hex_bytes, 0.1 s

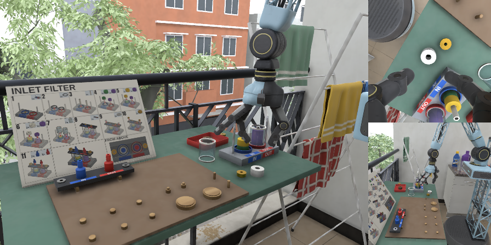R 236 265 791, 0 100 0, -92 0 39, 51, tips 0 -38 176, 30 125 157, 0 36 178, -30 125 157. Base. Camera 386, 0 27 96, 100 -2 0

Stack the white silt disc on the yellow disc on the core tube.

7FD7FA8D6800800800A97800800800800800800800800800800800800800800800
